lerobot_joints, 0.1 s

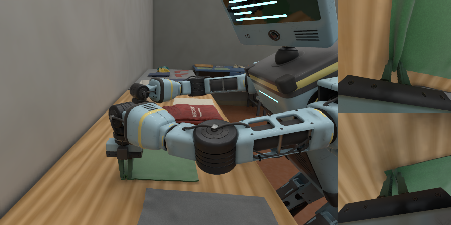R joints 109 25 -76 62 -103 92 -54, 648 -208 17, 0 1 -100, -100 1 0, 15. L joints 108 13 -75 57 73 -93 -48, 646 116 16, 0 0 -100, -100 -1 0, 15. Torso joints 350. Base. Camera 493 765 441, 2 -95 -30, -100 -3 2
{"right_j1.pos": 108.6, "right_j2.pos": 24.9, "right_j3.pos": -76.4, "right_j4.pos": 62.2, "right_j5.pos": -103.3, "right_j6.pos": 91.8, "right_j7.pos": -53.6, "right_grip.pos": 13, "left_j1.pos": 108.3, "left_j2.pos": 13.1, "left_j3.pos": -75.1, "left_j4.pos": 56.9, "left_j5.pos": 73.3, "left_j6.pos": -93.1, "left_j7.pos": -48.0, "left_grip.pos": 14, "t1.pos": 350.3, "forward.pos": 0.0, "left.pos": 0.0, "turn_left.pos": 0.0}

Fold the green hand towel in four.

{"right_j1.pos": 108.5, "right_j2.pos": 24.8, "right_j3.pos": -76.4, "right_j4.pos": 62.2, "right_j5.pos": -103.4, "right_j6.pos": 91.8, "right_j7.pos": -53.6, "right_grip.pos": 13, "left_j1.pos": 108.2, "left_j2.pos": 13.2, "left_j3.pos": -75.1, "left_j4.pos": 57.1, "left_j5.pos": 73.2, "left_j6.pos": -93.0, "left_j7.pos": -47.9, "left_grip.pos": 13, "t1.pos": 350.3, "forward.pos": -0.1, "left.pos": 0.0, "turn_left.pos": 0.0}
